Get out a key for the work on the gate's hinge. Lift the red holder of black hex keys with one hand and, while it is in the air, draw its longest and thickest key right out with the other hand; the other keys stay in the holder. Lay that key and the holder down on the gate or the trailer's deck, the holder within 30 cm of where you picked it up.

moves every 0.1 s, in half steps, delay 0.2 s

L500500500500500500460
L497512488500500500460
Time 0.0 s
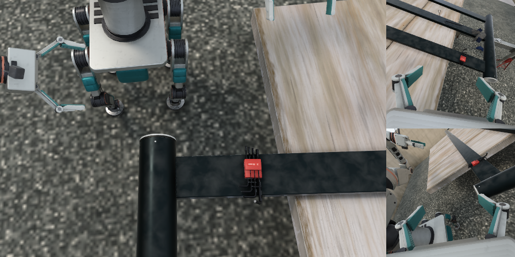C568 R430703369585550518500535406144e323724398 L567682399506571430401494485144e591700491

L490528466499502498460
L482550443497504499460
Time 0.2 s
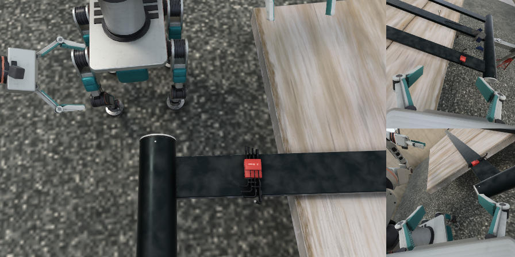C568 R430703369585550518500535406144e323724398 L567682398506571430401494485136e591700491

L474566424496506498464
L469578413496506498500
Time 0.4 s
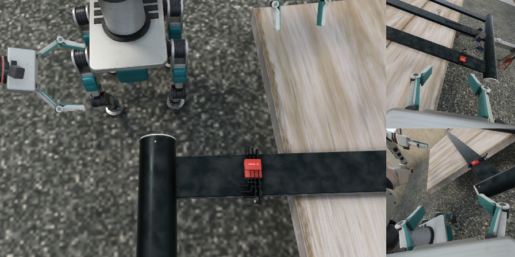C568 R430703369585550518500535406144e323724398 L565687394506571430401495486095e591701490

L467582407495506496500
L466584405493506497500e493524464
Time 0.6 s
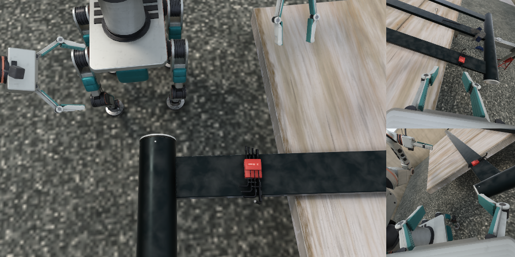C568 R430703369585550518500535406144e323724398 L563693386505571430401495488068e590703487

L467584402493506497500e494524458
L467584402493508497500e493526452
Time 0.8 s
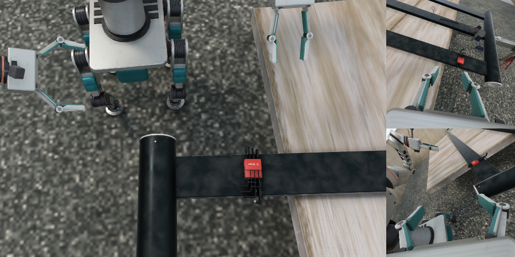C568 R430703369585550518500535406144e323724398 L561699380505570429401496489068e590703486

L465582403493508497500e489532447
L466584405493508497500e478548440
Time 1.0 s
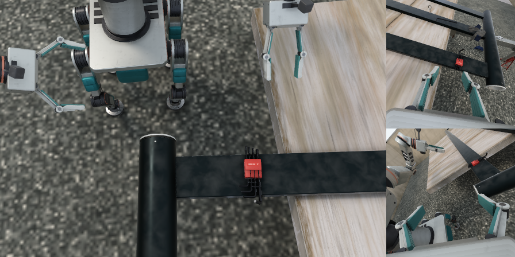C568 R430703369585550518500535406144e323723398 L557708369504569428400497491068e590705480

L468584404494506499500e464568435
L467584402494506499500e452580431
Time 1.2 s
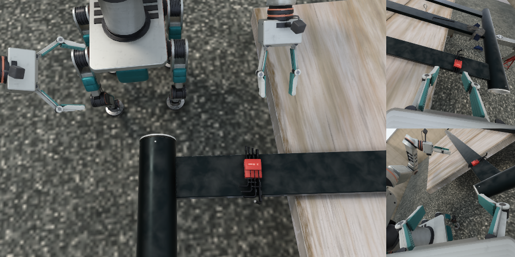C568 R430703369585550518500535406144e323724398 L554716360503568427400498493068e589708475

L464584402494508499500e442584433
L465582406493508497500e438580438
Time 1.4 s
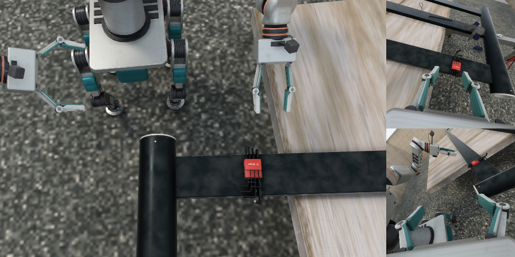C568 R430703369585550518500535406144e323723398 L552723352502567426400498495068e585715468

L467578409493506497500e439570444
L470570422493504497500e445556452
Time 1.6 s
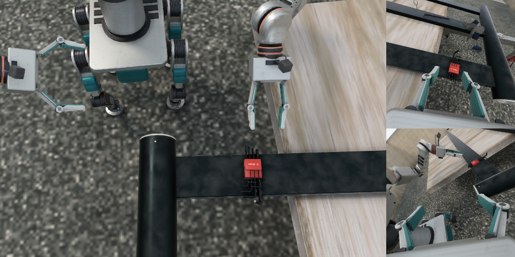C568 R430703369585550518500535406144e323723399 L548730343501566425400499498068e580722462

L475558433496504498500e452542460
L482540454e466528474
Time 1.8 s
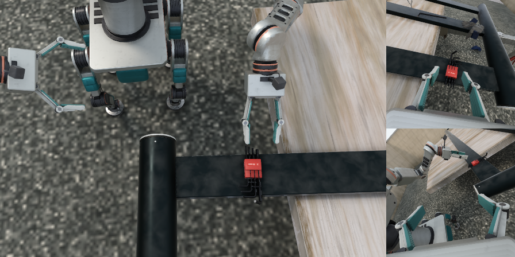C568 R430703369585550518500535406144e323724398 L546737336500565424400499499068e575727457

L491520475497502499500e482516488
hold
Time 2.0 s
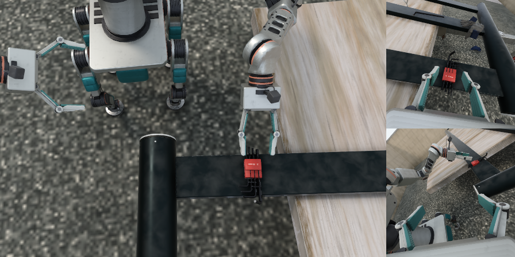C568 R430703369585550518500535406144e323723399 L544741331500565424400500500068e571730454

hold
L500500500
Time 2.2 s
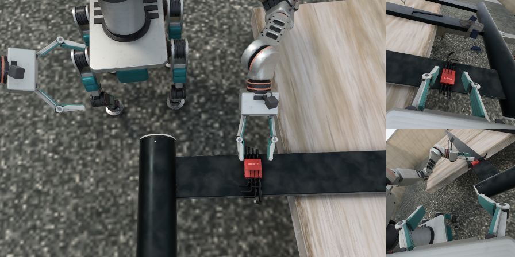C568 R430703369585550518500535406144e323724399 L543742330500564423400500500068e571731454

hold
L501514494
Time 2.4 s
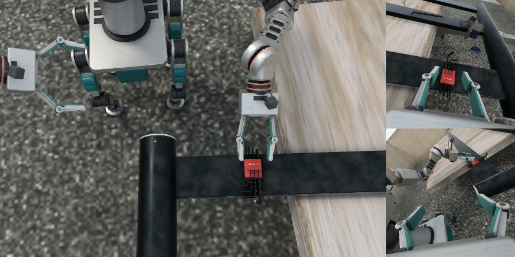C568 R430703369585550518500535406144e323724398 L543742330500564423400500500068e571731454

L500534486
L500552478
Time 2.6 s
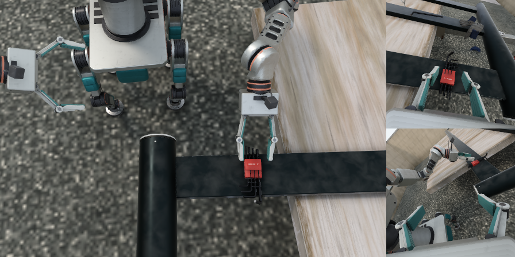C568 R430703369585550518500535406144e323724398 L544743330500564423400500500068e570731454

L501562473e475522495
L502558475e477520494
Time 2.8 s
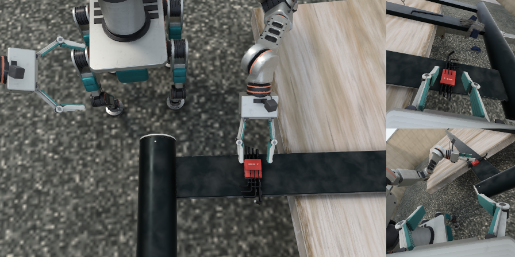C568 R430703369585550518500535406144e323724398 L543747328500564423400500500068e569732454

L501548480e481516496
L500532488e489510498
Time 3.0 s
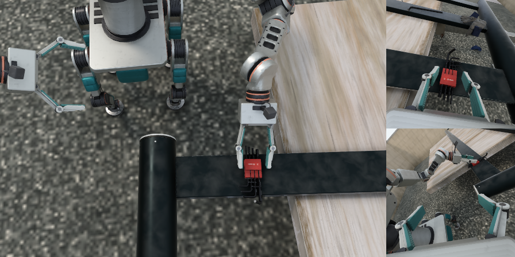C568 R430703369585550518500535406144e323724398 L544752325500564423400500500068e567734453

Le494504499
L501506497
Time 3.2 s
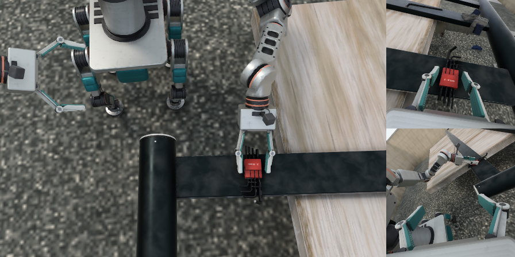C568 R430703369585550518500535406144e323724398 L544755324500564423400500501068e566735453

hold
hold
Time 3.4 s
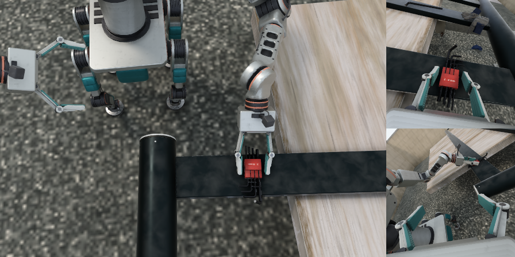C568 R430703369585550518500535406144e323724398 L544756324500564423400500500068e565735453

L500500500500502500460
L500498500500502500460
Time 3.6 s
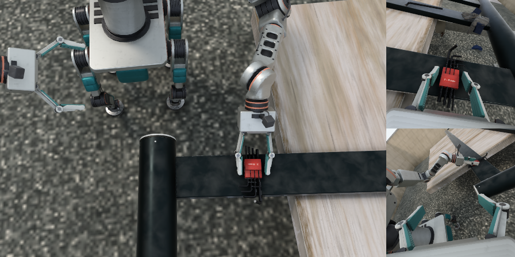C568 R430703369585550518500535406144e323724398 L544757324500564423400500500068e565735453

L500498500500500500460
hold
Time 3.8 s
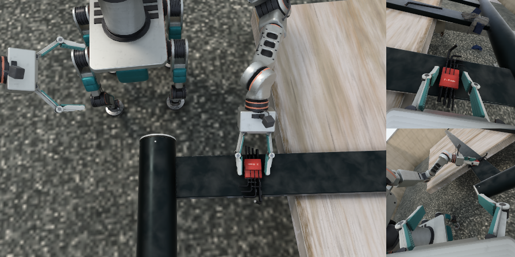C568 R430703369585550518500535406144e323724399 L544757324499564423400500501068e566735453

L500500500500500500460
L500500500500500500490
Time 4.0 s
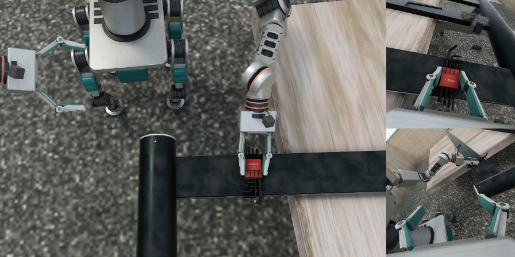C568 R430703369585550518500535406144e323724399 L544757324499564423400500501048e566735453

L500500500500500500490
L500500500500500500490
hold
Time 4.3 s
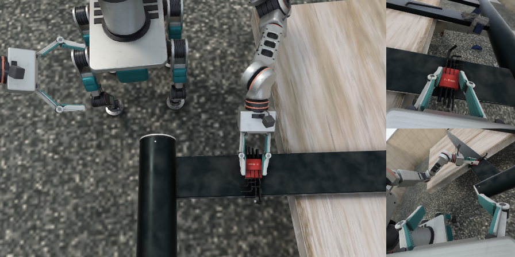C568 R430703369585550518500535406144e323724399 L544757324499564423400500501048e566735453

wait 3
R510502486498504504460 L500478500
R522506471495510508460 L497454499e507490488
R536508453493516512460 L484420501498506494500e510482479
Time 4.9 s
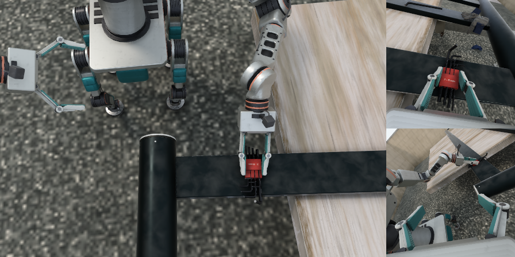C568 R430703369585550518500535406144e323724399 L544757324499564423400500501048e566735453

R544512440493520514460 L466408506497512488500e511480476
R550514431492524517460 L443420508493520478500e507486478
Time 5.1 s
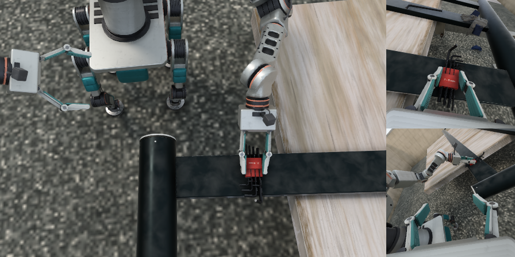C568 R433704365584553513494533406104e325722396 L543750324499564423400501502048e567733451

R554514426492526520460 L426446510490526473500e500494486
R555514423490528521460 L417466512489530472500e495502492
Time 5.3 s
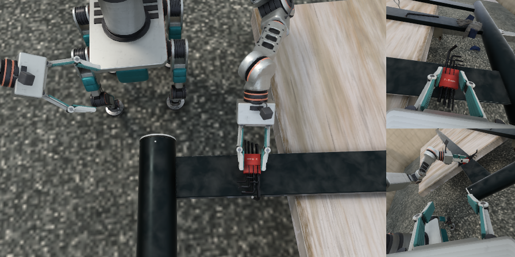C568 R437705359581558507486531406073e329719392 L539742324499563422400507507048e568732449

R557512422489528519471 L412474512487530470500
R556514425489528519500 L411476513487530470500
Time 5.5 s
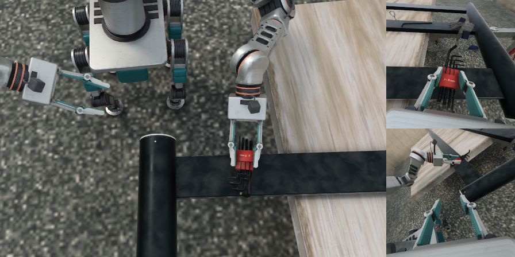C568 R442707352578563499477527407044e334716387 L531739325498560420403516515048e567732448

R555516423489528519500 L411478513489530469500
R555514423489528519500 L412478512489532469500e488504482
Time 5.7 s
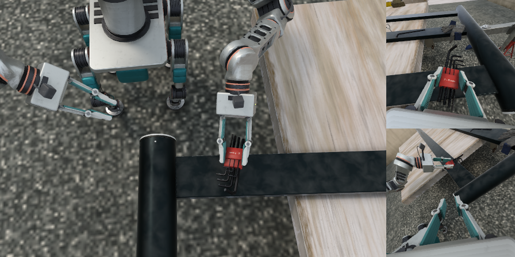C568 R446708347575566493470524408028e336714386 L525737326496558419405524521048e567732447

R555512423489528519500 L412478512489532469500
R554512426489526519500e564444463 L411478513487532470500
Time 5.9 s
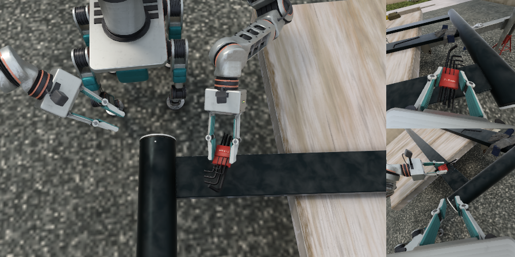C568 R452709338568571483459518410028e344709380 L516735328494555417412536531048e565732445

R554512429489526519500e557430463 L412476512487530470500
R548512435490524518500e550428467 L418478513489530472500e501482468
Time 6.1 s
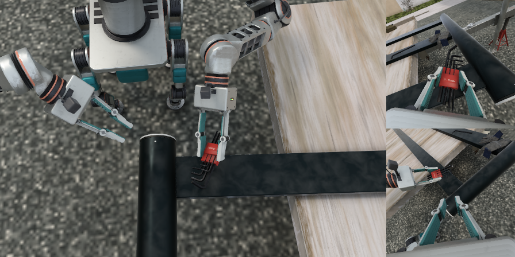C568 R456710333564574478453514413028e347707378 L510733329492554416417543536048e564733444

R541510442491522515500e546432475 L424480512490528473500e508472464
R533508452493518512500e540440481 L436484511493524478500e515464464
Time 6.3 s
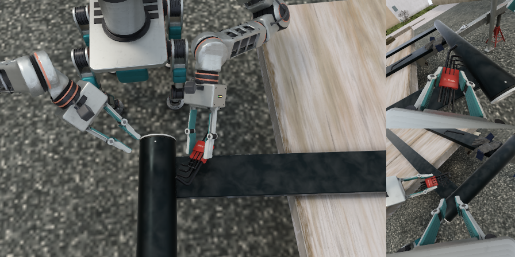C568 R462712325556577470445507417028e355698373 L500731330488551415428554542048e562732440

R527506461494514509500e533448485 L449488510493518483500e514466467
R517504475e521466491 L470492505495512489500e512474478
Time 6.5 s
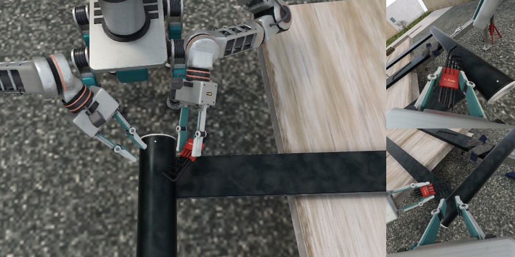C568 R465713321550579465440503420028e359692372 L494729331485549414435561546048e563729437

R508502487498504504500e509484496 Le508484490
Re503496501
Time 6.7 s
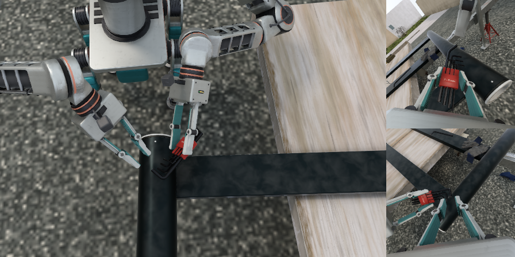C568 R467713318547580462437501422028e361688371 L490729332484549414440564547048e565727434

hold
hold
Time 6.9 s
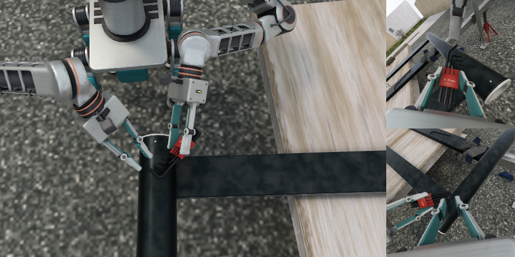C568 R467713317547580462437500423028e361688370 L490728332483548414441565548048e565726434

R510518493e504498499
R519532485e512496500
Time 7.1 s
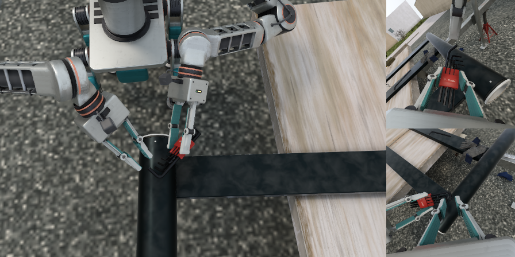C568 R467713317547580462437500423028e362688370 L490728332483548414441565548048e565726434

R527544480499502498500e520504501
R527544480497502499500e525514502
